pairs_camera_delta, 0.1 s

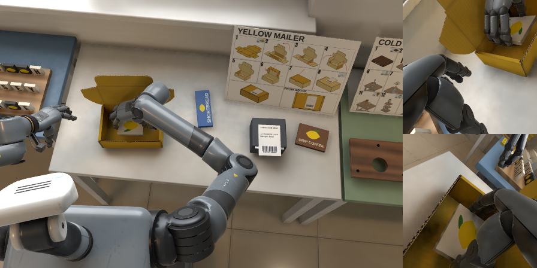R -251 -34 1344, -2 38 93, -100 -3 -1, 84, tips 16 -3 124, 28 97 125, 6 98 125, -17 99 121. L -472 -14 1263, -1 39 92, -49 80 -34, 96, tips 17 13 122, 29 -106 123, 6 -107 125, -18 -107 121. Base. Camera 1298, 1 -37 -93

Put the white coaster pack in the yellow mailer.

R: position x=+0 y=+8 z=+20 rotation rx=+0.2 ry=+0.0 rz=+0.0 grip=-15 thumb thumb_x=+1 thumb_y=+21 thumb_z=+1 index index_x=-1 index_y=-11 index_z=+2 middle middle_x=+0 middle_y=-5 middle_z=+1 ring ring_x=+0 ring_y=-4 ring_z=+1 | L: position x=+0 y=+0 z=+0 thumb thumb_x=+0 thumb_y=-1 thumb_z=+0 index index_x=+0 index_y=+0 index_z=+0 middle middle_x=+0 middle_y=+0 middle_z=+0 ring ring_x=+0 ring_y=+1 ring_z=+0 | base forward=+0 left=+0 turn_left=+0.0
